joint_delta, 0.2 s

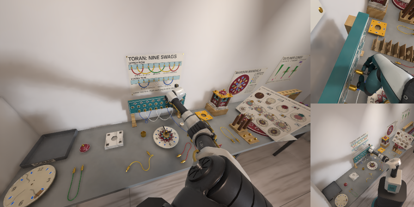R joints 26 52 66 33 -85 117, 457 -677 161, 58 16 -80, -48 -72 -50, 6, tips 17 32 106, 19 60 108, 6 45 63, -10 43 56, -22 42 51. Torso joints 417. Base. Head -45 35. Camera 57 -69 717, 58 -58 -58, -71 -71 0

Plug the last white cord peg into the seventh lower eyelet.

R442527556539501539499t500500500i500501500m500500502r500500502l500499501 B500500500
